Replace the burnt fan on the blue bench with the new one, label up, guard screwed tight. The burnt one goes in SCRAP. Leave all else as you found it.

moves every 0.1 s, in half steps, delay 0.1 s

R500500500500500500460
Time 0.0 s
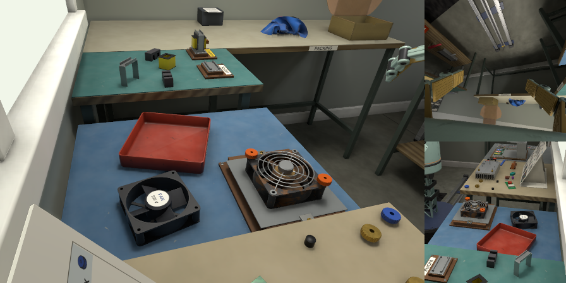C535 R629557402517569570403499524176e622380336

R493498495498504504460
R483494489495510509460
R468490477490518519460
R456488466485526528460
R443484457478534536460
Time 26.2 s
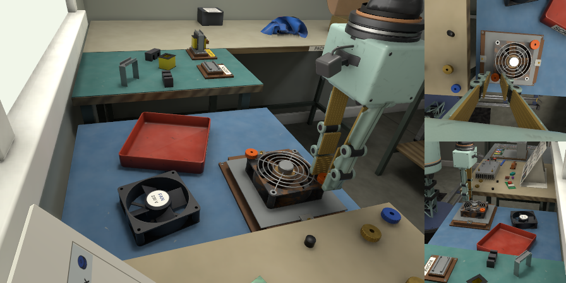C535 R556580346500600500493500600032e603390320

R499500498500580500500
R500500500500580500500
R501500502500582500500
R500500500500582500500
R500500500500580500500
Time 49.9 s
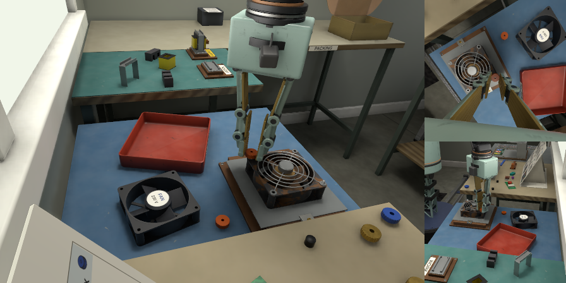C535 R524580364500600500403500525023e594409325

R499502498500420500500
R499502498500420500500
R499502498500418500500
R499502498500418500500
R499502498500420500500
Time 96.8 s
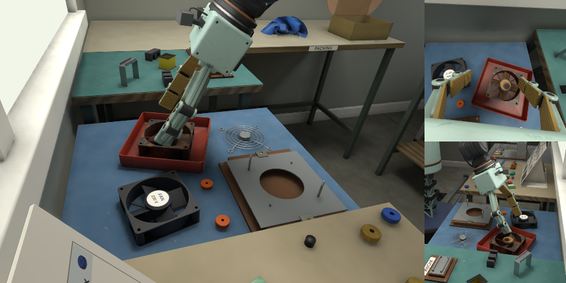C535 R478577375450586493485499599140e594424335

R506500386497470497500
R506504386496470498500
R505508388496470498500
R507520403496470501500
R504528418497472503500
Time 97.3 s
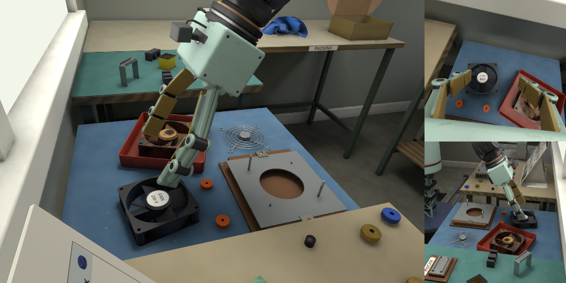C535 R480579346454586480459499591140e590419325

R503534451495480504500
R501530476495486504500
R500518494
hold
hold
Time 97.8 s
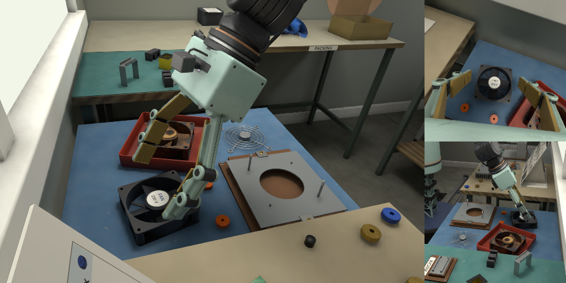C535 R480585339454585474449499586140e588424325

hold
R501514502
R500526503
R500536503
R500534500
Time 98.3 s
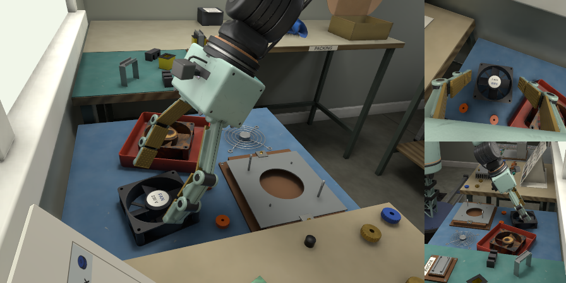C535 R480588339454585473449500586140e587427325

R500530500
R500526500
R501512502
R501504502
R500500500
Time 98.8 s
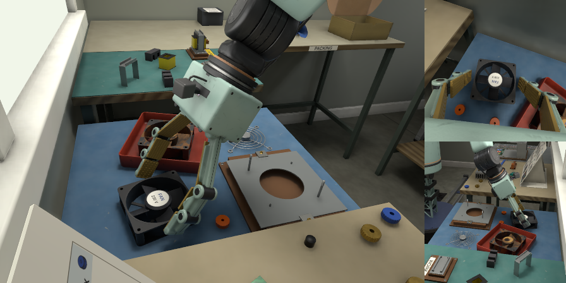C535 R480595339454585473449500586140e586432326

R500500500500500500473
hold
hold
hold
hold
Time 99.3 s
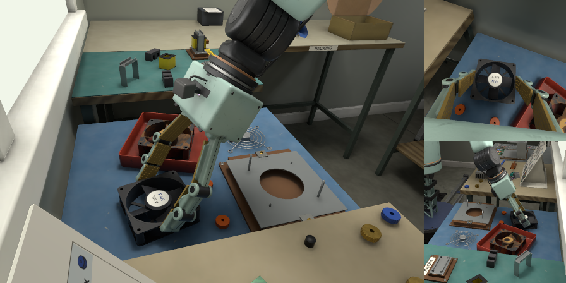C535 R480595339454585473449500586118e586432326

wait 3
R499484498
R499464498
R500444500500502500500
R503434503500502500500
R511432504500504503500
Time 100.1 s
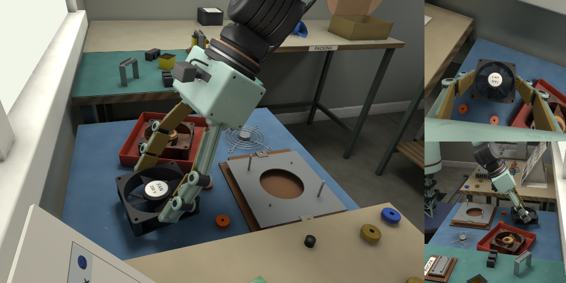C535 R480587339453585474451499587118e587427325

R525428508500508506500
R557440515500510506500
R585456523500510500500
R601474527497508497500
R608488526496506493500
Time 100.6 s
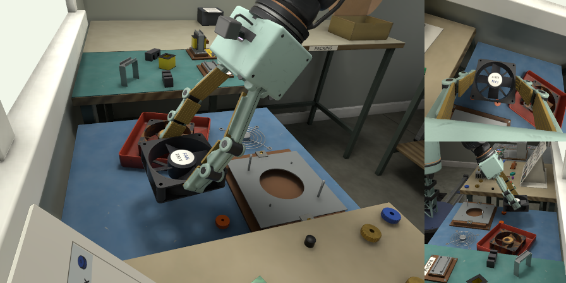C535 R494572343447583480459496591118e596407326

R611496527496506493500
R610500528498506494500
R613502528498506494500
R610502528498506494500
R602506524496504493500
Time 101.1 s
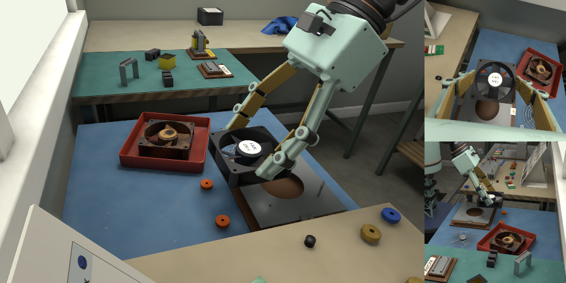C535 R524571351448584483466498594118e609395334

R586512522498504494500
R560518515497504497500
R535518507499504498500
R514512501
hold
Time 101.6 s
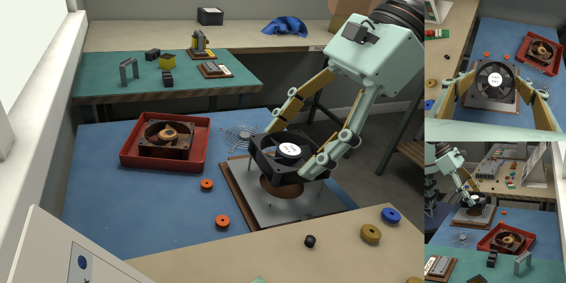C535 R541575355449584484470500595118e616393342

R500498500
hold
hold
R500504500
R499510498
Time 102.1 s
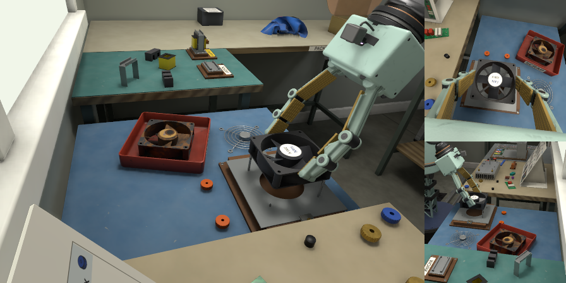C535 R541576355450585484470500595118e616394342

R499512498500502503500
R500510500
R501510502500500500500
R500512500
hold
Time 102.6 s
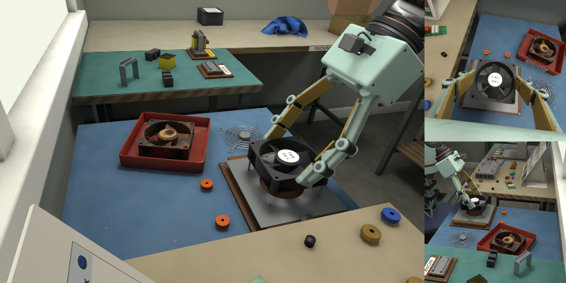C535 R541579355449584484470500596118e615396343

hold
hold
hold
hold
R500508500
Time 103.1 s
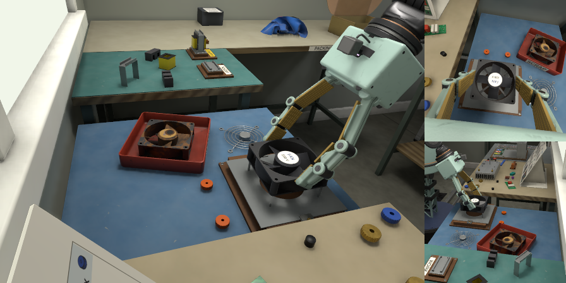C535 R541580355449585484470500596118e614397343

R500520500
R500528500
R501526502
R501522502
R500514500
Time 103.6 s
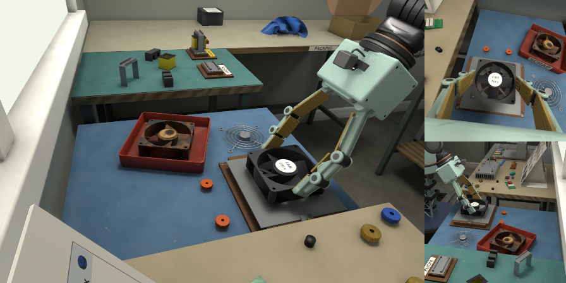C535 R541586355449584484470500595118e612403345

R500508500
R500508500
hold
hold
hold
R500500500500500500516
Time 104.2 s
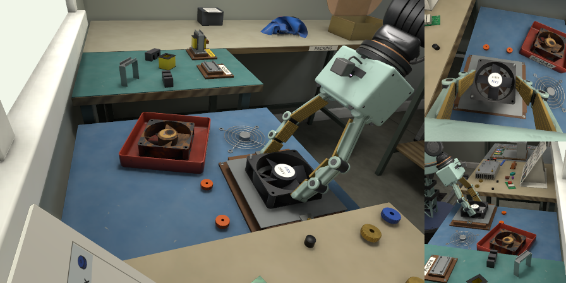C535 R541588355449584484470500596118e612404346

hold
hold
hold
hold
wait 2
R500480500
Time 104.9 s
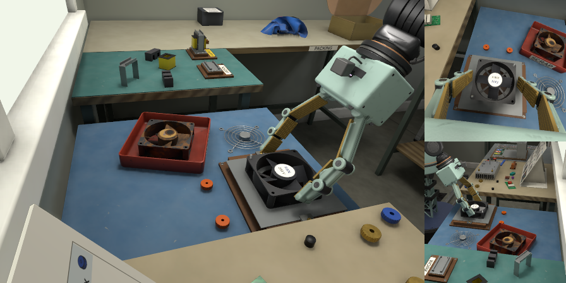C535 R540588355449584484470500596134e612404346

R500460500500500500460
R500444500502500499460
R500442506500500497460
R490448529500502497460
R482458559500504497460
